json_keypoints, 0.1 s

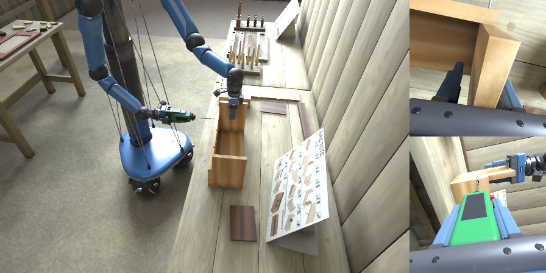R 446 -64 85, 85 53 0, 0 0 100, 46. L 664 73 127, 0 0 -100, -53 85 0, 45. Base. Camera 1227 -840 993, -46 56 -69, 78 63 -1
{"right": {"points": [344.5, -127.5, 84.4, 446.2, -63.9, 51.5, 446.1, -63.9, 117.6]}, "left": {"points": [663.6, 72.6, 247.0, 646.4, 100.3, 127.0, 681.0, 44.9, 127.1]}, "base": [0.0, 0.0, 0.000]}

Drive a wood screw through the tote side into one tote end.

{"right": {"points": [345.1, -125.7, 85.6, 447.3, -62.7, 57.6, 447.2, -62.7, 114.0]}, "left": {"points": [662.9, 72.9, 246.0, 645.8, 100.5, 126.0, 680.3, 45.2, 126.0]}}
